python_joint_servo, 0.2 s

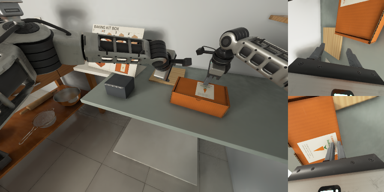R joints 82 34 -67 67 68 -90 -42, 615 -250 92, 27 0 -96, 91 -33 25, 10. L joints 102 11 -105 80 61 -46 -29, 613 -68 135, 69 -35 -64, -57 29 -77, 70. Torso joints 340. Base. Head 6 40. Camera 125 8 388, 76 7 -64, 10 -100 0
right.servo_j([1.429, 0.588, -1.176, 1.161, 1.195, -1.577, -0.730])
right.gripper.move(0.010)
left.servo_j([1.778, 0.186, -1.830, 1.402, 1.058, -0.806, -0.502])
left.gripper.move(0.070)
torso.move(0.340)
base.move(0.000, 0.000, 0.000)
head.move(0.098, 0.698)

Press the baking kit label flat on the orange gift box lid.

right.servo_j([1.440, 0.700, -1.137, 1.343, 1.187, -1.597, -0.658])
right.gripper.move(0.027)
left.servo_j([1.779, 0.184, -1.829, 1.401, 1.059, -0.808, -0.502])
